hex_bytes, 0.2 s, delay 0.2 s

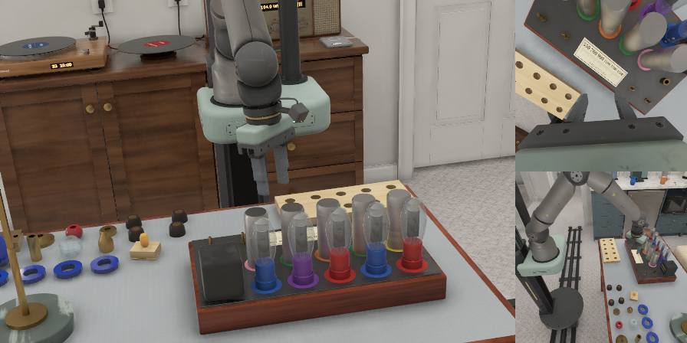R -8 534 1186, 7 100 -5, -63 0 -78, 49. Base. Camera 675, -3 39 92, 100 7 0

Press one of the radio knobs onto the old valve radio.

5B38AF8737FC7C1844948800800800
